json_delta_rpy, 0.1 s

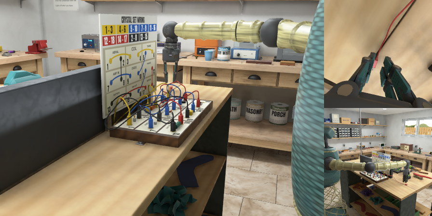R 928 -564 936, 0 0 -100, 83 56 0, 24. Base. Camera 52 684 1219, 57 -77 -27, -80 -60 2

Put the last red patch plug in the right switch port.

{"arm": {"position": {"x": -0.8, "y": 0.7, "z": -3.9}, "rotation": {"roll": 0.1, "pitch": 0.0, "yaw": -0.5}}}
